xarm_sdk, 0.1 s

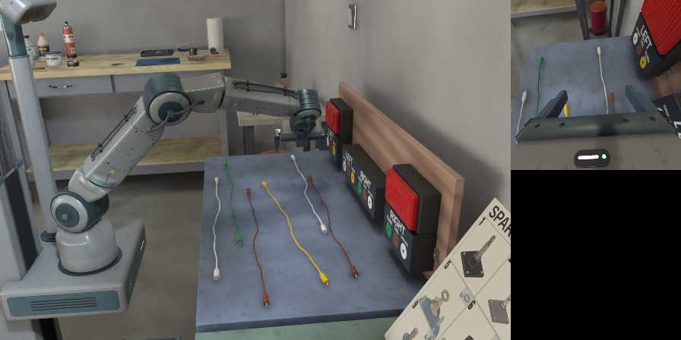R 649 198 123, -1 70 -71, 100 1 0, 110. Base. Camera 457 -1149 589, 5 93 -37, 100 -6 -4
arm.set_servo_cartesian([648.6, 197.5, 122.8, -179.8, -44.7, 90.3])
arm.set_gripper_position(850)
base.move(0.0, 0.0, 0.0)

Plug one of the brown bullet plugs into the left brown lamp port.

arm.set_servo_cartesian([648.7, 197.6, 105.6, -179.8, -44.7, 90.4])
